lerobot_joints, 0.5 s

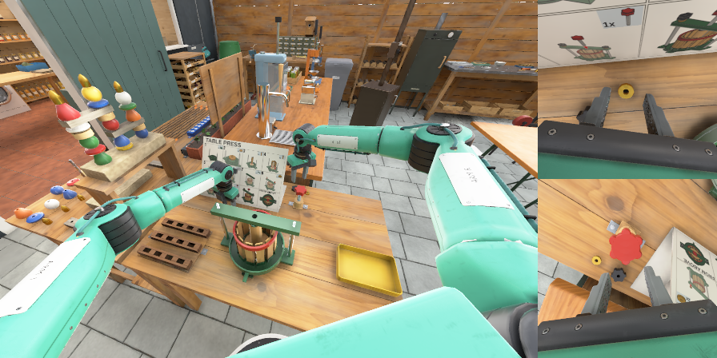R joints 93 40 -108 78 -84 76 26, 690 -294 160, -2 0 -100, -19 98 0, 46. L joints 71 8 -88 54 75 -78 2, 711 32 34, 0 -1 -100, -71 -71 1, 46. Torso joints 677. Base. Camera 139 -22 695, 72 -17 -67, -24 -97 0
{"right_j1.pos": 92.8, "right_j2.pos": 39.6, "right_j3.pos": -107.7, "right_j4.pos": 77.7, "right_j5.pos": -84.0, "right_j6.pos": 75.7, "right_j7.pos": 25.7, "right_grip.pos": 42, "left_j1.pos": 70.7, "left_j2.pos": 8.0, "left_j3.pos": -87.9, "left_j4.pos": 53.9, "left_j5.pos": 75.0, "left_j6.pos": -78.0, "left_j7.pos": 1.9, "left_grip.pos": 41, "t1.pos": 677.4, "forward.pos": 0.0, "left.pos": 0.0, "turn_left.pos": 0.0}

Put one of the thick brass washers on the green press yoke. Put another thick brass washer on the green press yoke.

{"right_j1.pos": 84.0, "right_j2.pos": 36.8, "right_j3.pos": -109.5, "right_j4.pos": 61.7, "right_j5.pos": -83.3, "right_j6.pos": 67.3, "right_j7.pos": 24.6, "right_grip.pos": 42, "left_j1.pos": 71.3, "left_j2.pos": 8.2, "left_j3.pos": -89.2, "left_j4.pos": 54.2, "left_j5.pos": 75.9, "left_j6.pos": -77.1, "left_j7.pos": 2.3, "left_grip.pos": 41, "t1.pos": 676.2, "forward.pos": 0.1, "left.pos": -0.2, "turn_left.pos": 0.0}
